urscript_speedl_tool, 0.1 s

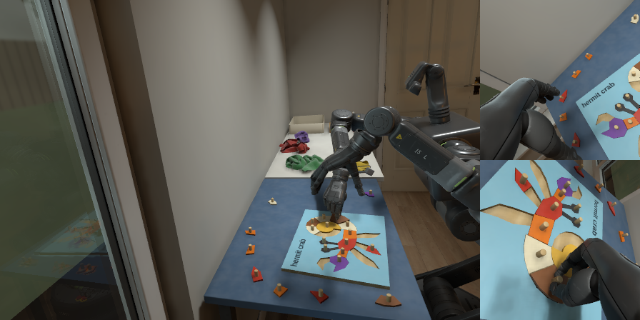R 323 603 1042, 1 99 15, -57 13 -81, 0, tips 15 37 124, 16 58 125, 7 45 63, -10 42 56, -22 42 51. L 234 357 752, 0 100 0, 89 0 -45, 96, tips 15 12 123, 21 -106 124, 4 -106 125, -13 -107 122, -28 -104 102. Base. Camera 639, -3 30 95, 99 11 0

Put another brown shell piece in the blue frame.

speedl(in_tool([0.004, 0.010, 0.007, -0.06, 0.05, -0.01]), a=5) # right
rq_move(255) # right
set_thumb([0.000, 0.000, 0.000]) # right
set_index([0.000, 0.000, 0.000]) # right
set_middle([0.000, 0.000, 0.000]) # right
set_ring([0.000, 0.000, 0.000]) # right
set_little([0.000, 0.000, 0.000]) # right
speedl(in_tool([0.000, 0.000, 0.000, 0.00, 0.00, 0.00]), a=5) # left
rq_move(0) # left
set_thumb([0.000, 0.000, 0.000]) # left
set_index([0.000, 0.000, 0.000]) # left
set_middle([0.000, 0.000, 0.000]) # left
set_ring([0.000, 0.000, 0.000]) # left
set_little([0.000, 0.000, 0.000]) # left
set_base([0.000, 0.000, 0.00])
